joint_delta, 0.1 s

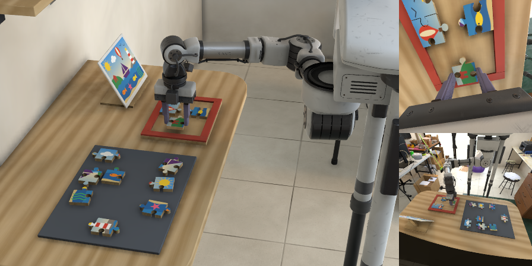R joints 85 86 -86 104 -92 95 112, 657 -269 48, 0 0 -100, -100 5 0, 48. Torso joints 630. Base. Camera 312 1278 1030, 15 -83 -54, -99 -17 -2

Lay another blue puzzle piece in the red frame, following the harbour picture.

R503495495504492493501490
